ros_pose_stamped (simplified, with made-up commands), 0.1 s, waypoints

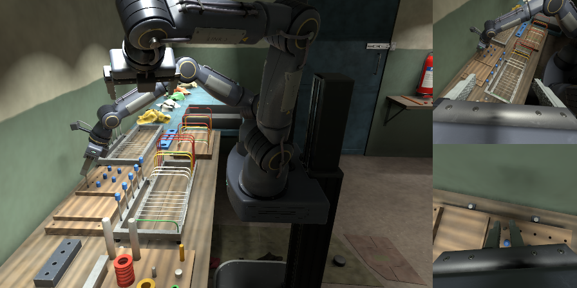R 692 64 952, 48 14 -87, 28 -96 0, 16. L 364 350 1308, 28 -71 -64, -93 -37 0, 110. Base. Camera 180 951 1445, 4 -92 -39, -100 -4 0
right_pose: {position: {x: 0.6922, y: 0.0644, z: 0.9516}, orientation: {x: -0.956, y: -0.137, z: -0.256, w: 0.035}}
right_gripper: {position: 0.0163}
left_pose: {position: {x: 0.3635, y: 0.3497, z: 1.3078}, orientation: {x: 0.750, y: -0.508, z: 0.349, w: 0.239}}
left_gripper: {position: 0.1100}
base: {forward: 0.0000, left: 0.0000, turn_left: 0.000}

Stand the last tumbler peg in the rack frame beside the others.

right_pose: {position: {x: 0.6921, y: 0.0650, z: 0.9518}, orientation: {x: -0.956, y: -0.132, z: -0.258, w: 0.035}}
right_gripper: {position: 0.0014}
left_pose: {position: {x: 0.3636, y: 0.3494, z: 1.3079}, orientation: {x: 0.750, y: -0.508, z: 0.349, w: 0.239}}
base: {forward: -0.0002, left: 0.0001, turn_left: 0.000}
